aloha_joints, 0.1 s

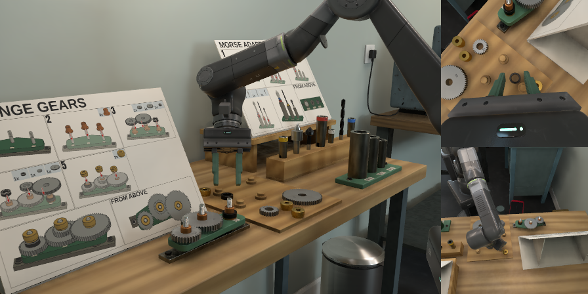R joints 10 51 61 27 82 57, 621 -57 45, -13 48 -87, 96 27 0, 40. Torso joints 391. Camera 374 917 365, 25 -94 -23, -97 -26 0
[0.176, 0.899, 1.062, 0.473, 1.439, 0.991, 0.36, 0.391]

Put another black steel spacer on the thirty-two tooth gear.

[0.177, 0.903, 1.055, 0.474, 1.445, 0.994, 0.36, 0.391]
